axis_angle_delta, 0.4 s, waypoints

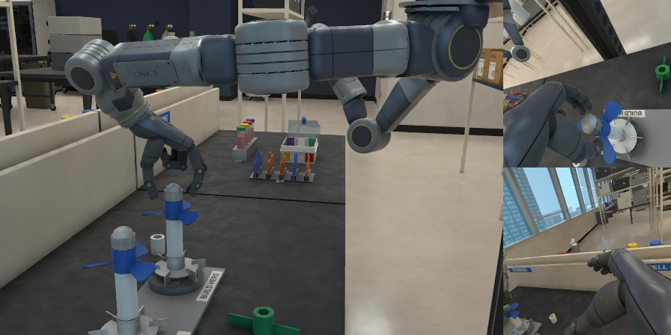R 535 -88 365, -2 85 -52, 94 19 27, 96, tips 15 -12 123, 21 106 124, 4 106 125, -13 107 122, -28 104 102. L 473 374 183, 0 0 -100, 69 73 0, 50, tips 16 -14 124, 24 -79 125, 6 -79 125, -10 -40 64, -22 -40 57. Base. Camera 15 1046 438, 40 -88 -26, -91 -42 1

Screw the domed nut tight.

right position: 0.0 0.0 0.0; rotation: 0.95 -0.10 0.28 0.1
left position: -0.1 0.0 1.6; gripper: 5.0; thumb: 0.1 0.1 0.0; index: 0.0 0.0 0.0; middle: 0.0 0.0 0.0; ring: 0.0 0.0 0.1; little: 0.1 0.1 0.2
